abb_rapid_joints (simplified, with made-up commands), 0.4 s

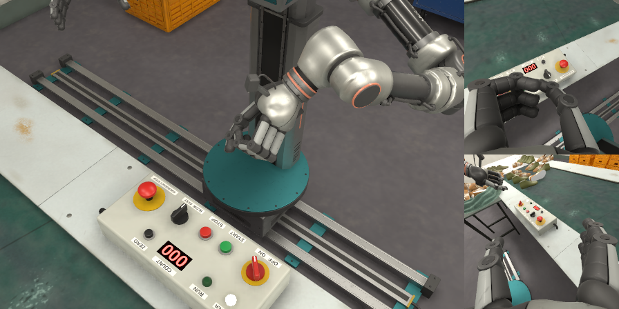R joints 37 38 -16 127 -106 74 -88, 495 -103 372, 48 75 -44, 82 -57 -8, 126, tips 0 -75 145, 23 74 147, 0 74 147, -23 74 147. L joints 17 64 0 114 -102 68 -98, 558 354 301, 65 -39 -66, -53 -85 -2, 0, tips 0 0 145, 23 -11 108, 0 -11 108, -23 -11 108. Torso joints 728. Camera 998 730 920, -51 -43 -74, -64 77 -1
T_ROB_R: MoveAbsJ [37.1,37.7,-15.7,127.3,-106.4,74.1,-87.6], v10, fine, tool0;
T_ROB_R: g_MoveTo 126.1;
T_ROB_R: Set_thumb [0.0,-75.3,145.1];
T_ROB_R: Set_index [23.0,73.6,146.7];
T_ROB_R: Set_middle [0.0,73.6,146.7];
T_ROB_R: Set_ring [-23.0,73.6,146.7];
T_ROB_L: MoveAbsJ [17.4,63.7,0.2,113.8,-101.5,67.8,-98.3], v10, fine, tool0;
T_ROB_L: g_MoveTo 0.0;
T_ROB_L: Set_thumb [0.0,-0.1,144.9];
T_ROB_L: Set_index [23.0,-10.8,108.4];
T_ROB_L: Set_middle [0.0,-11.2,108.2];
T_ROB_L: Set_ring [-23.0,-10.8,108.4];
Set_torso [728.3];

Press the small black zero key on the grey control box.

T_ROB_R: MoveAbsJ [37.0,37.7,-15.6,127.3,-106.3,74.0,-87.7], v10, fine, tool0;
T_ROB_L: MoveAbsJ [37.3,51.6,-20.6,107.0,-118.2,77.6,-93.6], v300, fine, tool0;
T_ROB_L: Set_thumb [0.0,0.7,144.6];
T_ROB_L: Set_index [23.0,-10.9,108.8];
T_ROB_L: Set_middle [0.0,-11.1,108.0];
T_ROB_L: Set_ring [-23.0,-10.9,108.8];
